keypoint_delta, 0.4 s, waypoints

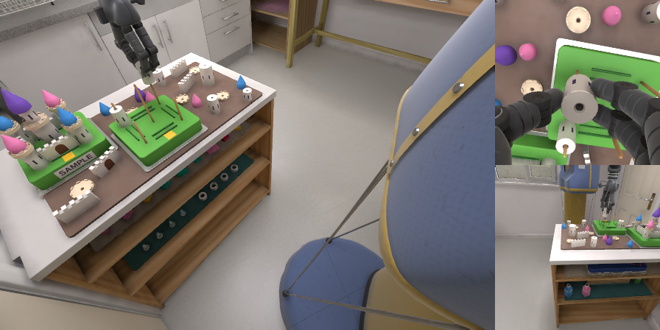R -326 311 623, 0 100 0, 80 0 -60, 26, tips 0 -25 177, 15 22 178, -15 24 178. Camera 1305, -5 79 61, 100 6 0

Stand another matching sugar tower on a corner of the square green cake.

R501529500509499490486500509t500510497i500493498m500492498
